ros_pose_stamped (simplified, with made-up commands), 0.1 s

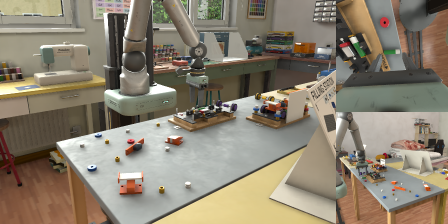R 332 149 50, 0 0 -100, -99 17 0, 58. Camera 1189 -623 373, -77 56 -31, 58 81 0
pose: {position: {x: 0.3320, y: 0.1494, z: 0.0496}, orientation: {x: -0.644, y: 0.765, z: 0.000, w: 0.001}}
gripper: {position: 0.0582}

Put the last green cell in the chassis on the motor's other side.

pose: {position: {x: 0.3320, y: 0.1494, z: 0.0452}, orientation: {x: -0.640, y: 0.768, z: 0.000, w: 0.001}}
